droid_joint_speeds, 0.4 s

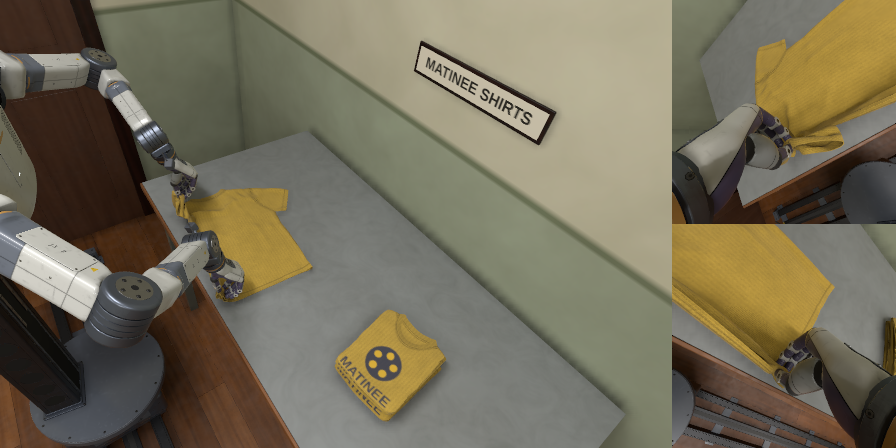R joints 65 48 -103 100 48 -52 61, 473 -212 44, -33 -4 -94, 93 13 -33, 2, tips 16 41 122, 21 57 125, 4 57 125, -12 54 121, -28 56 109. L joints 67 42 -96 115 46 -77 89, 446 132 127, -31 -5 -95, -94 -14 32, 0, tips 16 -42 123, 21 -57 125, 4 -56 125, -13 -52 122, -27 -54 109. Torso joints 825. Base. Camera 391 -936 1026, 36 60 -71, 89 -44 8

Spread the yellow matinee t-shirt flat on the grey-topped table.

[0.09, -0.16, 0.01, -0.27, 0.51, -0.15, -0.34, 0.99, 0.000, 0.000, 0.000, 0.000, 0.000, 0.000, 0.000, 0.000, 0.000, 0.000, 0.000, 0.000, 0.000, 0.000, 0.000, 0.06, -0.12, 0.02, -0.51, 0.45, 0.19, -0.46, 1.00, 0.000, 0.000, 0.000, 0.000, 0.000, 0.000, 0.000, 0.000, 0.000, 0.000, 0.000, 0.000, 0.000, 0.000, 0.000, 0.000, 0.000, 0.000, 0.000]
